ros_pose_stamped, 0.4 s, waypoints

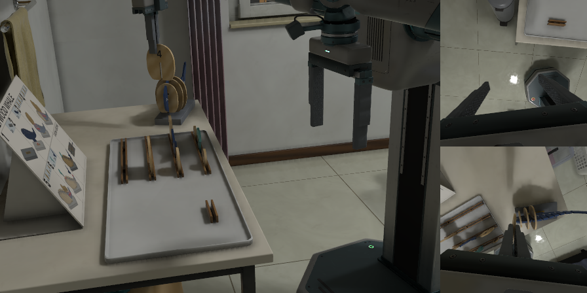R 554 -503 997, 0 0 -100, -77 -64 -1, 5. L 471 377 985, 0 0 -100, 0 -100 0, 128. Base. Camera 1045 1214 1353, -35 -86 -36, -92 39 -5
right_pose: {position: {x: 0.5535, y: -0.5032, z: 0.9970}, orientation: {x: -0.907, y: 0.422, z: 0.000, w: 0.003}}
right_gripper: {position: 0.0048}
left_pose: {position: {x: 0.4705, y: 0.3773, z: 0.9855}, orientation: {x: 1.000, y: 0.000, z: -0.001, w: 0.000}}
left_gripper: {position: 0.1280}
base: {forward: 0.0000, left: 0.0000, turn_left: 0.000}

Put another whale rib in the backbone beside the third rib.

right_pose: {position: {x: 0.4968, y: -0.5864, z: 1.0079}, orientation: {x: -0.954, y: 0.300, z: 0.001, w: -0.002}}
right_gripper: {position: 0.0000}
left_pose: {position: {x: 0.4704, y: 0.3771, z: 0.9856}, orientation: {x: 1.000, y: 0.000, z: -0.001, w: 0.000}}
